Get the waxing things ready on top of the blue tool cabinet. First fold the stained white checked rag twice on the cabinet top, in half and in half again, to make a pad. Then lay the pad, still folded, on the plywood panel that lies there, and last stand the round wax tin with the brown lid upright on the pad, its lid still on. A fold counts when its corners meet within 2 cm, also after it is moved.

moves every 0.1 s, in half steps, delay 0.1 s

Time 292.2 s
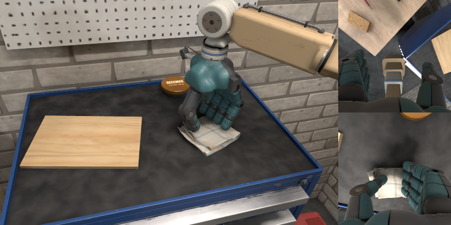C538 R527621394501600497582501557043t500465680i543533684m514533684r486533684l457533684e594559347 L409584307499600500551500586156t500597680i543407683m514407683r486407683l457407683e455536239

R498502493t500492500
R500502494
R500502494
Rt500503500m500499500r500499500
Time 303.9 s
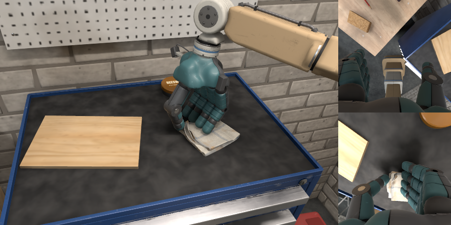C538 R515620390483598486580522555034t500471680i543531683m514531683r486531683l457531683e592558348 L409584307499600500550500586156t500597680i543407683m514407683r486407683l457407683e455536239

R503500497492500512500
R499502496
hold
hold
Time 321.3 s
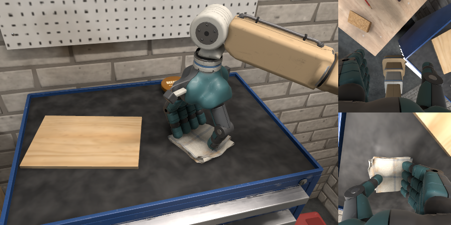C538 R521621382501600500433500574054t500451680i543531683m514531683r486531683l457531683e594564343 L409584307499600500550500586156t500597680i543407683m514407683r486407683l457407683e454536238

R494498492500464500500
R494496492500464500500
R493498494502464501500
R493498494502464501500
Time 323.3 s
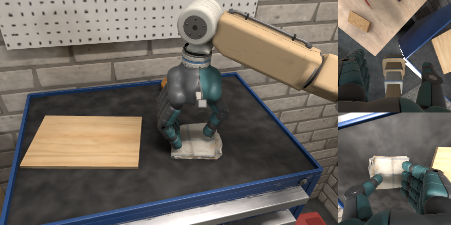C538 R514617378500600500400500496054t500451680i543531683m514531683r486531683l457531683e588566343 L409584307499600500550500586156t500597680i543407683m514407683r486407683l457407683e454536238

hold
R492496493501498498500t500504500i500497500m500497500r500497500l500497500 L504496493
R480496490499496496500t500510500i500496500m500495500r500496500l500496500
R472498490500496494500t500512500i500496500r500496500l500496500
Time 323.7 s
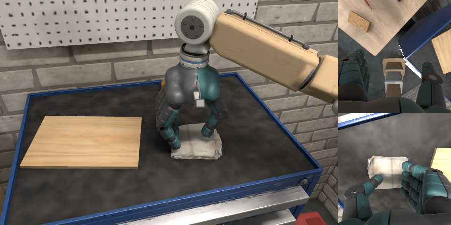C538 R513617378501600500400501496052t500452680i543530683m514530683r486530683l457530683e587567343 L409583307499600500550500586156t500597680i543407683m514407683r486407683l457407683e454537238

R474498490502496494500t500512500i500496500m500496500r500496500l500496500
R476496491502496494500t500512500i500496500m500496500r500496500l500496500
R478496489502496494500t500512500
R480500490502496494500t500503499i500499500m500499500r500499500l500499500
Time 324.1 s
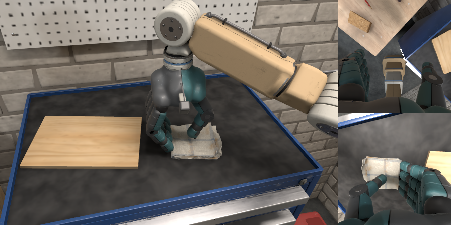C538 R507617376506600500400506492034t500465681i543525683m514525683r486525683l457525683e577571341 L408584307499600500550500586156t500597680i543407683m514407683r486407683l457407683e454537238

R486506492499496496500t500512497i500494499m500494499r500494499l500494499
R492504493t500504500i500499500m500499500r500499500l500499500
Rt500504500
Rt500502500i500499500m500499500r500499500l500499500
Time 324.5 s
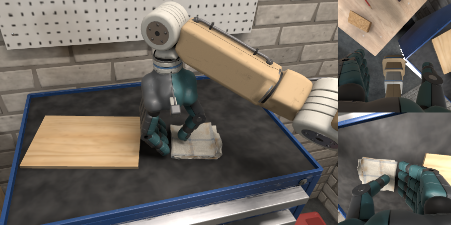C538 R504619375508600500401508490023t500472679i543522683m514522683r486522683l457522683e570574339 L408584307499600500550500586156t500597680i543407683m514407683r486407683l457407683e455537238

Rt500511497i500495499m500495499r500495499l500495499
R502496499t500501500i500501500m500501500r500501500l500501500
R504500499502506501500t500499501i500503501m500503501r500503501l500503501
R504506499502510501500
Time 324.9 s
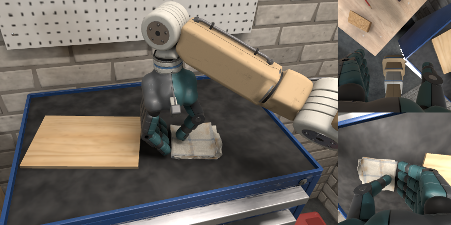C538 R504619376508600500401508491018t500477679i543521683m514521683r486521683l457521683e570574339 L409584307499600500550500586156t500597680i543407683m514407683r486407683l457407683e455537238

R505508497502510501500
R505506497500508500500
R503500497500506500500
hold
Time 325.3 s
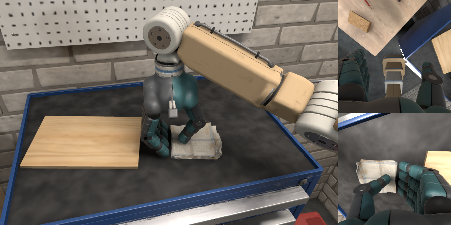C538 R505621376508600500400508498023t500474680i543523684m514523684r486523684l457523684e571574338 L409584307499600500550500586156t500597680i543407683m514407683r486407683l457407683e455537238

hold
hold
R505498497501498498500t500504500i500495500m500495500r500495500l500495500
R507498496501498496500
R507496496501500496500t500504500i500495500m500495500r500495500l500495500
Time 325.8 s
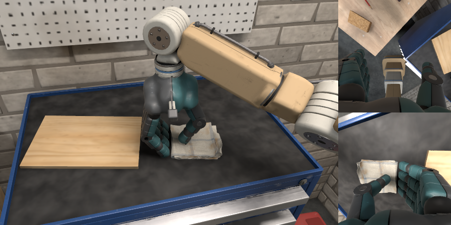C538 R505621376509600501400509498020t500475680i543521684m514521684r486521684l457521684e571575338 L408584307499600500550500586156t500597680i543407683m514407683r486407683l457407683e455537238

R507496498499500496500t500504500i500495500m500495500r500495500l500495500
R507498498499500496500t500504500i500495500m500495500r500495500l500495500
R507498498501500496500t500504501i500495500m500495500r500495500l500495500
Rt500504500i500495500m500495500r500495500l500495500
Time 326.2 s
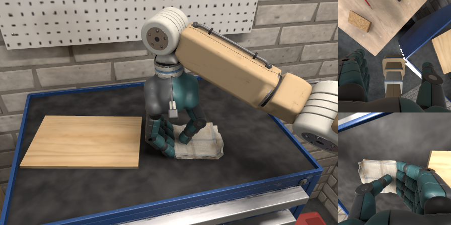C538 R506621376512599500401512498009t500480680i543515684m514515684r486515684l457515684e570575338 L408584307499600500550500586156t500597680i543407683m514407683r486407683l457407683e455537238

R505498497501500498500t500504500i500495500m500495500r500495500l500495500
Rt500505500i500495500m500495500r500495500l500495500
R502498499t500505500i500495500m500495500r500495500l500495500
Rt500505500i500495500m500495500r500495500l500495500
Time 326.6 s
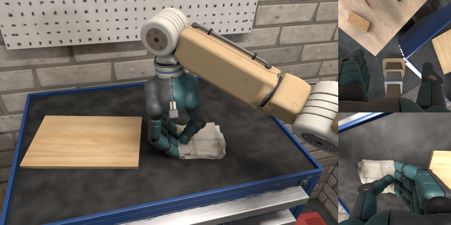C538 R507621376513599500401513498000t500484680i543509684m514509684r486509684l457509684e570575338 L409584307499600500550500586156t500597680i543407683m514407683r486407683l457407683e455537238

Rt500505500i500495500m500495500r500495500l500495500
Rt500505500
R503498497t500503499i500498499m500498499r500498499l500498499
Rt500508496i500496498m500496498r500496498l500496498
R503496497t500512495i500494498m500494498r500494498l500494498
R501490496500500506500i500494498m500494498r500494498l500494498
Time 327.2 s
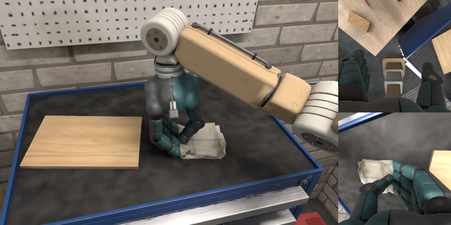C538 R507621376514599500401514498000t500485681i543505684m514505684r486505684l457505684e570575338 L409584307499600500550500586156t500597680i543407683m514407683r486407683l457407683e455537238

R499482496501500511500t500512495
R497478497500500515500
R495478496500500515500
hold
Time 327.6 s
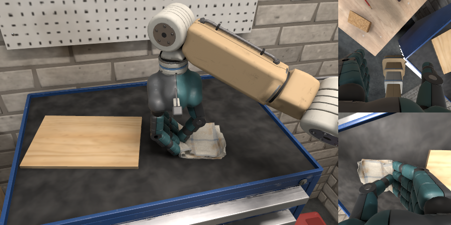C538 R507619376507600501400507498000t500486681i543505684m514505684r486505684l457505684e574573340 L409584307499600500550500586156t500597680i543407683m514407683r486407683l457407683e455537238

hold
hold
hold
hold
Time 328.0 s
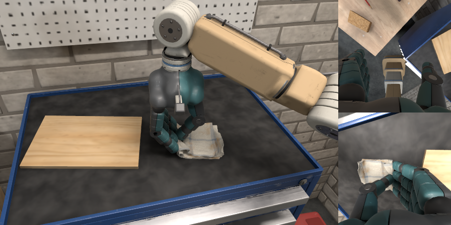C538 R506618376503600501400503498000t500486681i543505684m514505684r486505684l457505684e576572340 L408584307499600500550500586156t500597680i543407683m514407683r486407683l457407683e454537238

R503494497
hold
R497494497
R482490497503500505500
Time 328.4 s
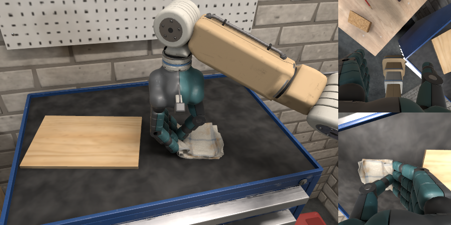C538 R506617376503600501400503498000t500486681i543505684m514505684r486505684l457505684e576572340 L409584307499600500550500586156t500597680i543407683m514407683r486407683l457407683e455537238

R468486497505500506500
R453486497505500504500
R439486495
R428490496502500501500
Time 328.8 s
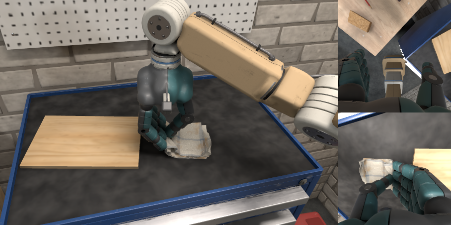C538 R497616376500600503400500498000t500486681i543505684m514505684r486505684l457505684e570573340 L409584307499600500550500586156t500597680i543407683m514407683r486407683l457407683e455537238

R420492497
R416494496
R416494496499500502500
R420494497498500501500
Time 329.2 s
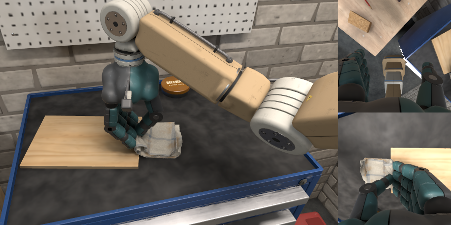C538 R479615376501600503400501498000t500486681i543505684m514505684r486505684l457505684e551573337 L408584307499600500550500586156t500597680i543407683m514407683r486407683l457407683e455537238

R419496499498500499500
R415496498498500499500
R416498496
R420500497499500502500
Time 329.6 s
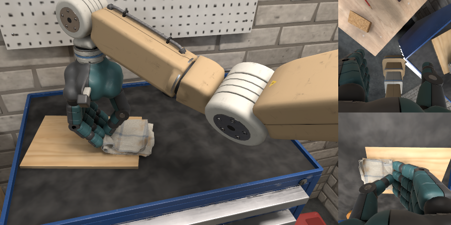C538 R460615376502600500400502498000t500486681i543505684m514505684r486505684l457505684e531566334 L408584307499600500550500586156t500597680i543407683m514407683r486407683l457407683e455537238

R424504497
R434502497
R447502495
R466500496
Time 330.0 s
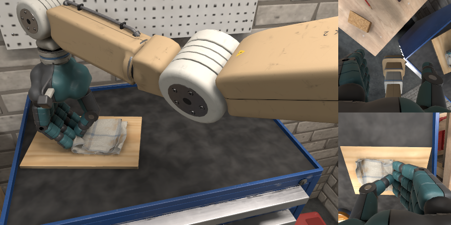C538 R443617377502600499400502498000t500486681i543505684m514505684r486505684l457505684e514552331 L408584307499600500550500586156t500597680i543407683m514407683r486407683l457407683e455537238

R481498494
hold
R507494492
hold
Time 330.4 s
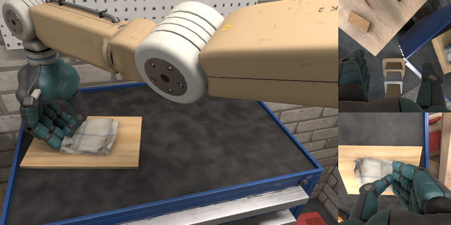C538 R438618377502600499400502498000t500486681i543505684m514505684r486505684l457505684e506543329 L408584307499600500550500586156t500597680i543407683m514407683r486407683l457407683e455537238

hold
R507494492t500511495i500496498m500496498r500496498l500496498
R505496491502502501500t500504497i500503499m500503499r500503499l500503499
R505494489t500493499i500514499m500514500r500514500l500514499
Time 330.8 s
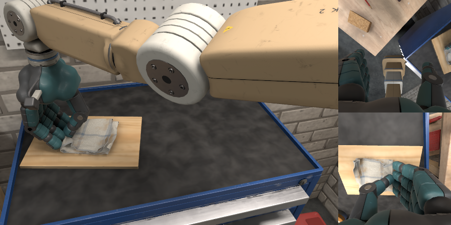C538 R438618377501600500400501498000t500486681i543505684m514505684r486505684l457505684e507544329 L408584307499600500550500586156t500597680i543407683m514407683r486407683l457407683e455537238

R505494489t500487500i500518500m500518500r500518500l500518500
R505492489t500486501i500515500m500516500r500515500l500515500
R505488489m500509500
R505482489
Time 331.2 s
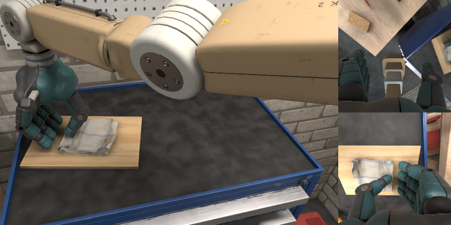C538 R437618377501600500400501499020t500476680i543522684m514522684r486522684l457522684e505541329 L408584307499600500550500586156t500597680i543407683m514407683r486407683l457407683e455537238

R506474487
R513470483
R521472477
R530480469
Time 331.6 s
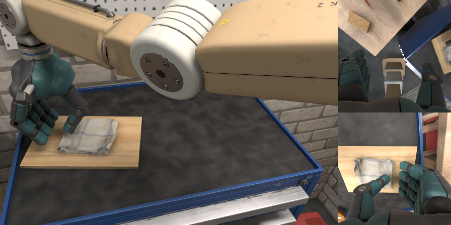C538 R436614376501600500400501499026t500473681i543524684m514524684r486524684l457524684e505541329 L408584307499600500550500586156t500597680i543407683m514407683r486407683l457407683e455537238

R533490464
R523498471
hold
hold
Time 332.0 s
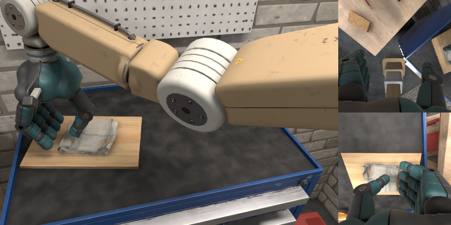C538 R441613371500600501400500499026t500472681i543524684m514524684r486524684l457524684e513554328 L409583307499600500550500586156t500597680i543407683m514407683r486407683l457407683e455537238

hold
hold
hold
R508494494
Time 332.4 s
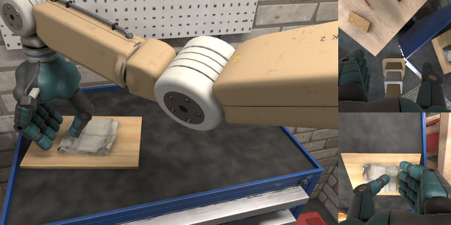C538 R441613371501600500400501499026t500472681i543524684m514524684r486524684l457524684e512554328 L408584307499600500550500586156t500597680i543407683m514407683r486407683l457407683e455537238

hold
hold
R504496495
L504496493
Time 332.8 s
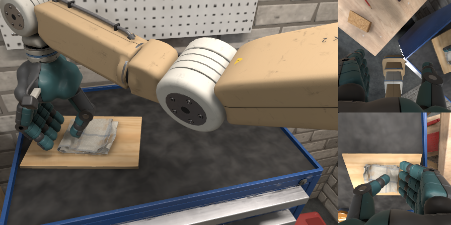C538 R441613371501600500400501499026t500472681i543524684m514524684r486524684l457524684e513554328 L409584307499600500550500586156t500597680i543407683m514407683r486407683l457407683e455537238

hold
R514498489500502500500
R535508479501506496500
R540518476500508494500
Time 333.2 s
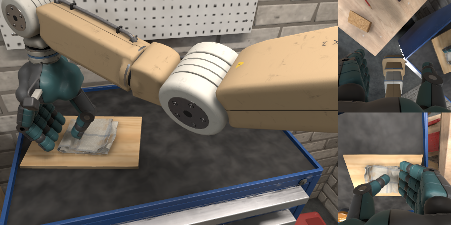C538 R443613370501600500400501500026t500472681i543524684m514524684r486524684l457524684e514556328 L408584307499600500550500586156t500597680i543407683m514407683r486407683l457407683e455537238

R523522484
R508520494500502500500
R503516497
R501510496
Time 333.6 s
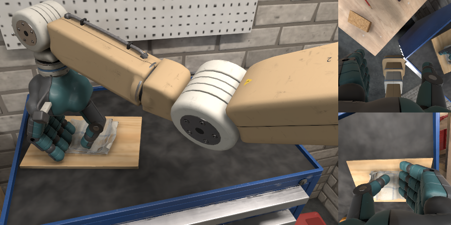C538 R447618368503600500400503503026t500472681i543524684m514524684r486524684l457524684e518562327 L409584307499600500550500586156t500597680i543407683m514407683r486407683l457407683e455537238

hold
hold
R503502497r500501500 L504498495
hold
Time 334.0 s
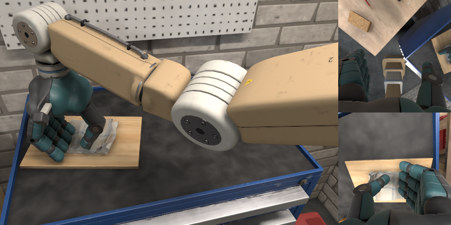C538 R447619368503600500400503503025t500472681i543523683m514523683r486523683l457523683e518562327 L409583307499600500550500586156t500597680i543407683m514407683r486407683l457407683e455537239

Rt500501499r500502500
R506502495m500502501r500502501
Rm500503501l500502501
Rr500503501
hold
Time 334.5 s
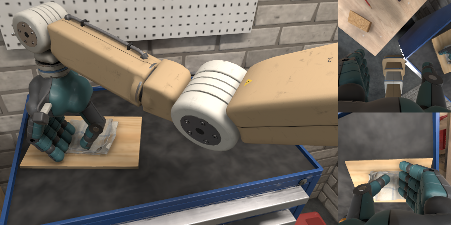C538 R447619368503600500400503503024t500473680i543523683m514523683r486523683l457523683e518562327 L409584307499600500550500586156t500597680i543407683m514407683r486407683l457407683e455537239

R506502495499500502500t500499500
Rm500503501
Rr500503501
hold
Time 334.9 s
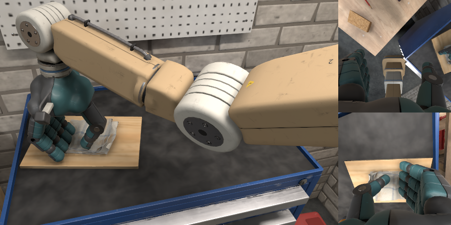C538 R447619368501600500400501503025t500473680i543524683m514524683r486524683l457524683e519563327 L409584307499600500550500586156t500597680i543407683m514407683r486407683l457407683e455537239

Rt500500501
Rm500503501
Rt500482500
hold
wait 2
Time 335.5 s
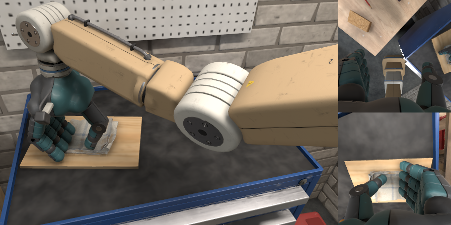C538 R447619368501600500400501503037t500461680i543524683m514524683r486524684l457524684e519562327 L409584307499600500550500586156t500597680i543407683m514407683r486407683l457407683e455537239

hold
hold
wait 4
Rt500477500
hold
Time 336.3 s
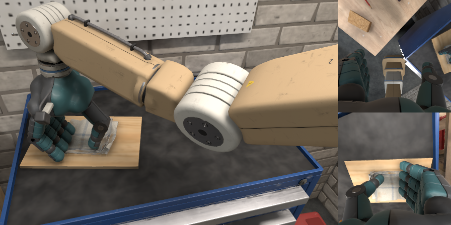C538 R447619368501600500400501503043t500455680i543524684m514524684r486524684l457524684e519563327 L409584307499600500550500586156t500597680i543407683m514407683r486407683l457407683e455537239

hold
hold
hold
hold
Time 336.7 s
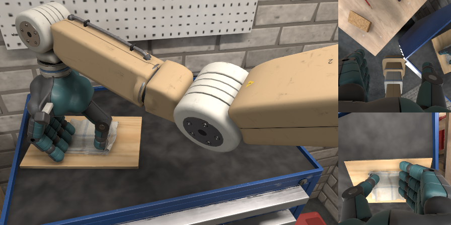C538 R447619368501600500400501503057t500441681i543523683m514523683r486523683l457523683e519563327 L409584307499600500550500586156t500597680i543407683m514407683r486407683l457407683e455537239

hold
hold
hold
R504504495502500501500
R506504495501500504500
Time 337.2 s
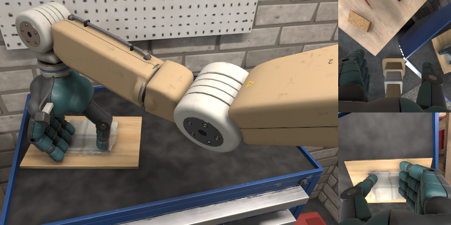C538 R447619368501600500400501503062t500435680i543524683m514524683r486524684l457524683e519563327 L409584307499600500550500586156t500597680i543407683m514407683r486407683l457407683e455537239

hold
R505502497499500502500
hold
hold
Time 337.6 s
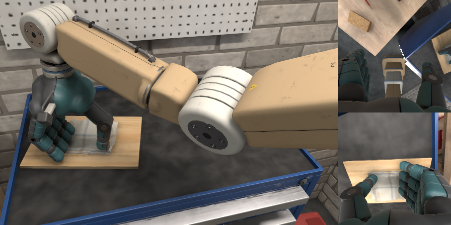C538 R447619368499600500400499503063t500435680i543524684m514524684r486524684l457524684e521564327 L409584307499600500550500586156t500597680i543407683m514407683r486407683l457407683e455537239

R504504495
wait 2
R504492495
R506478495
R507466498
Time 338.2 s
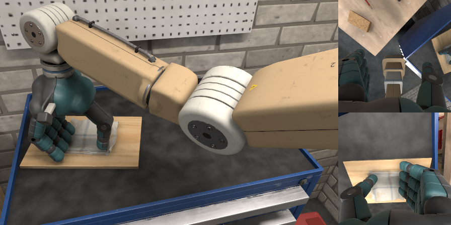C538 R447618368499600500400499503064t500435680i543524684m514524684r486524684l457524684e521564327 L409584307499600500550500586156t500597680i543407683m514407683r486407683l457407683e455537239

R513456500
R531456507501494498500
R553462520501488496500
R552476521501488496500
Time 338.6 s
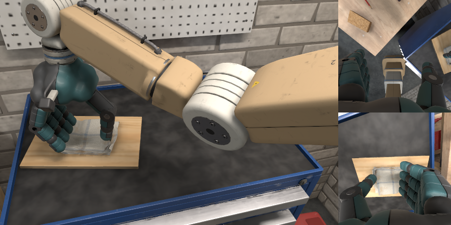C538 R451611369499600501400499501066t500433680i543525684m514525684r486525684l457525684e523564330 L409584307499600500550500586156t500597680i543407683m514407683r486407683l457407683e455537238

R528488512
hold
R497498495500500500500
hold
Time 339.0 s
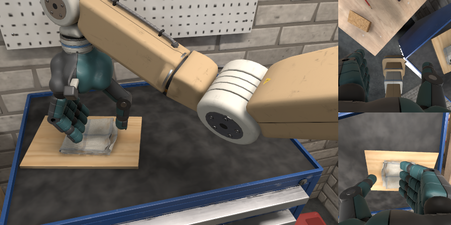C538 R458608373500600501400500496067t500433680i543525684m514525684r486525684l457525684e527564333 L409584307499600500550500586156t500597680i543407683m514407683r486407683l457407683e455537238

hold
hold
R526490510502494499500 L504496493
R544486521504490499500
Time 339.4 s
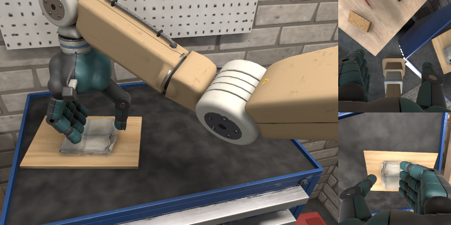C538 R457608373500600501400500495067t500433680i543525684m514525684r486525684l457525684e528564333 L409584307499600500550500586156t500597680i543407683m514407683r486407683l457407683e455537238

R533488516504492501500
L506496493
hold
hold
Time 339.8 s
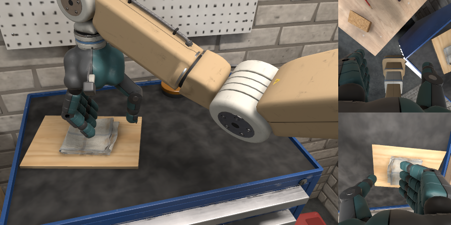C538 R463607376500600503401500490067t500433680i543525684m514525684r486525684l457525684e533566335 L409583307499600500550500586156t500597680i543407683m514407683r486407683l457407683e455537238

hold
hold
R502496499
hold
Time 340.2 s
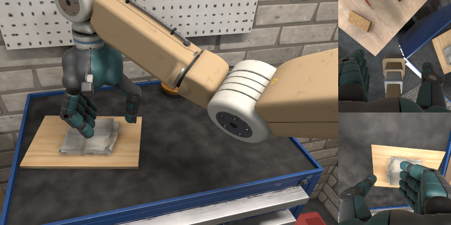C538 R463607376500600503401500490067t500433680i543525684m514525684r486525684l457525684e533565335 L408584307499600500550500586156t500597680i543407683m514407683r486407683l457407683e455537238

R501496498
hold
hold
hold
R532496532504498501500t500515500i500521500m500521500r500521500l500521500
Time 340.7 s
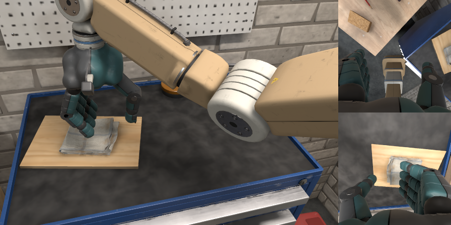C538 R463607376500600503401500490067t500433680i543525684m514525684r486525684l457525684e532565335 L409584307499600500550500586156t500597680i543407683m514407683r486407683l457407683e455537238

R561496570508494500500t500509500i500528500m500528500r500528500l500528500
R575496586508494500500t500501500i500525500m500525500r500525500l500525500
R574496582508494500500t500491500i500525499m500525499r500525499l500525499
R570494581510492501500t500485500i500523499m500523499r500523499l500523499
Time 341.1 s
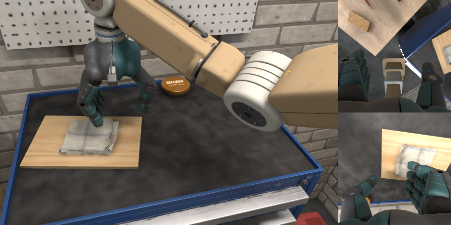C538 R473607389500600507401501487083t500440680i543549684m514549684r486549684l457549684e541563341 L409583307499600500550500586156t500597680i543407683m514407683r486407683l457407683e455537238

R568494580510492501500t500487500
R568492580508494502500
R570494581508494500500
R572496581510494501500
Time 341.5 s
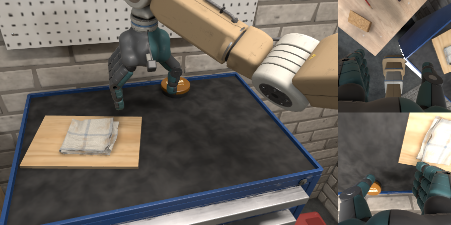C538 R488607408498599513402501481118t500427681i543571684m514571684r486571684l457571684e553559349 L409584307499600500550500586156t500597680i543407683m514407683r486407683l457407683e455537238

R570500581510494501500 L504496493
R562502574508494502500
R552504565506498502500
R540506549
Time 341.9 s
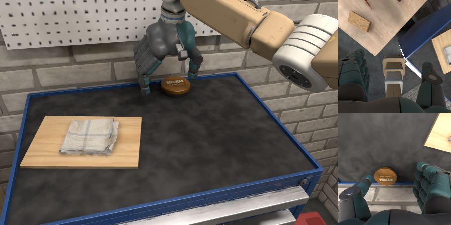C538 R503608427497598518403501476121t500425681i543572683m514572683r486572683l457572683e561552353 L409583307499600500550500586156t500597680i543407683m514407683r486407683l457407683e455538238

R528504531504498499500
R513498512
R504496499
hold
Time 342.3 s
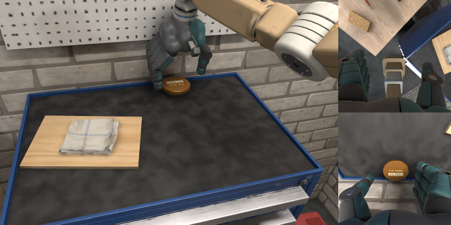C538 R509609436496598520403502475121t500425681i543572683m514572683r486572683l457572683e561549355 L408584307499600500550500586156t500597680i543407683m514407683r486407683l457407683e455538238

R502496494
R501498496
R501512496
R501526496498500501500
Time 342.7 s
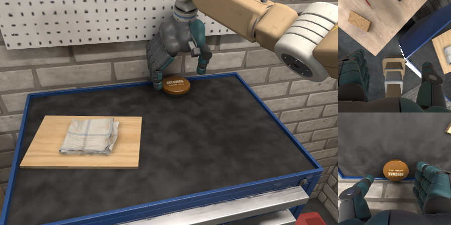C538 R509610436497598520403502475121t500425681i543572683m514572683r486572683l457572683e561549355 L409584306499600500550500586156t500597680i543407683m514407683r486407683l457407683e455538238

R502526494
R502518494
R504514495500502500500
R504510495
